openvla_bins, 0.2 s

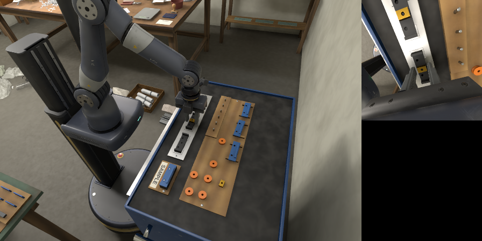R 45 -4 882, 7 67 74, 92 24 -30, 30. Base. Camera 678, -7 -67 -74

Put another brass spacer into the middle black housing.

128 128 128 128 128 128 77 128 128 128
